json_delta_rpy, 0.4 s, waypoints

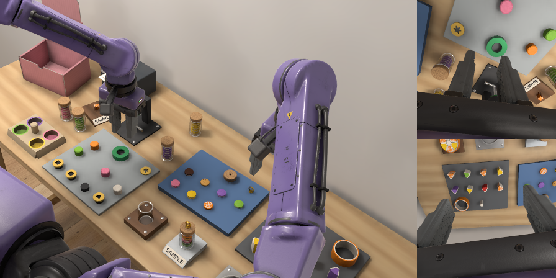R 440 -388 308, 0 0 -100, 0 100 0, 94. L 508 51 126, 1 0 -100, -19 98 0, 32. Base. Camera -163 -599 983, 62 38 -69, 57 -82 7

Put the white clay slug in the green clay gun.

{"right": {"position": {"x": 0.0, "y": -0.4, "z": -0.1}, "rotation": {"roll": 0.0, "pitch": -0.1, "yaw": 0.0}}, "left": {"position": {"x": -81.9, "y": -48.5, "z": -57.8}, "rotation": {"roll": -0.2, "pitch": 0.5, "yaw": 8.5}}, "base": {"forward": -0.1, "left": 0.0, "turn_left": 0.0}}
